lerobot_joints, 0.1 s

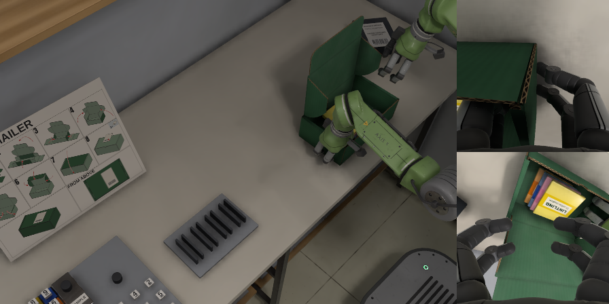R joints -11 -28 84 63 47 -124 -62, 514 -94 202, 31 13 -94, -47 88 -3, 48, tips 19 -32 131, 18 32 131, -18 32 131, -18 -32 131. L joints -7 -22 61 55 36 -101 -52, 502 122 16, 18 -11 -98, 1 99 -11, 3, tips 18 9 143, 18 -10 142, -18 -8 145, -18 10 145. Torso joints 749. Base. Camera 23 961 1237, 44 -41 -80, -68 -73 0
{"right_j1.pos": -11.3, "right_j2.pos": -28.3, "right_j3.pos": 84.2, "right_j4.pos": 63.0, "right_j5.pos": 47.3, "right_j6.pos": -124.1, "right_j7.pos": -62.2, "right_grip.pos": 38, "right_thumb_x.pos": 18.6, "right_thumb_y.pos": -31.6, "right_thumb_z.pos": 130.6, "right_index_x.pos": 18.4, "right_index_y.pos": 32.3, "right_index_z.pos": 130.6, "right_middle_x.pos": -18.4, "right_middle_y.pos": 32.0, "right_middle_z.pos": 130.7, "right_ring_x.pos": -18.4, "right_ring_y.pos": -32.1, "right_ring_z.pos": 130.7, "left_j1.pos": -7.3, "left_j2.pos": -21.5, "left_j3.pos": 61.4, "left_j4.pos": 54.8, "left_j5.pos": 36.0, "left_j6.pos": -100.9, "left_j7.pos": -51.6, "left_grip.pos": 2, "left_thumb_x.pos": 18.2, "left_thumb_y.pos": 9.0, "left_thumb_z.pos": 142.9, "left_index_x.pos": 18.4, "left_index_y.pos": -9.5, "left_index_z.pos": 142.3, "left_middle_x.pos": -18.4, "left_middle_y.pos": -8.2, "left_middle_z.pos": 144.5, "left_ring_x.pos": -18.4, "left_ring_y.pos": 10.2, "left_ring_z.pos": 145.1, "t1.pos": 749.1, "forward.pos": 0.0, "left.pos": 0.0, "turn_left.pos": 0.0}

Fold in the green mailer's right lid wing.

{"right_j1.pos": -13.6, "right_j2.pos": -21.7, "right_j3.pos": 83.2, "right_j4.pos": 61.8, "right_j5.pos": 47.9, "right_j6.pos": -130.4, "right_j7.pos": -72.8, "right_grip.pos": 38, "right_thumb_x.pos": 18.5, "right_thumb_y.pos": -32.5, "right_thumb_z.pos": 131.2, "right_index_x.pos": 18.4, "right_index_y.pos": 32.8, "right_index_z.pos": 131.0, "right_middle_x.pos": -18.4, "right_middle_y.pos": 32.6, "right_middle_z.pos": 130.8, "right_ring_x.pos": -18.4, "right_ring_y.pos": -31.8, "right_ring_z.pos": 130.6, "left_j1.pos": -7.4, "left_j2.pos": -21.8, "left_j3.pos": 61.0, "left_j4.pos": 53.9, "left_j5.pos": 35.3, "left_j6.pos": -99.2, "left_j7.pos": -52.8, "left_grip.pos": 0, "left_thumb_x.pos": 18.2, "left_thumb_y.pos": -17.0, "left_thumb_z.pos": 127.0, "left_index_x.pos": 18.4, "left_index_y.pos": 27.9, "left_index_z.pos": 117.3, "left_middle_x.pos": -18.4, "left_middle_y.pos": 32.9, "left_middle_z.pos": 113.3, "left_ring_x.pos": -18.4, "left_ring_y.pos": -33.1, "left_ring_z.pos": 112.0, "t1.pos": 747.4, "forward.pos": 0.0, "left.pos": 0.0, "turn_left.pos": 0.0}
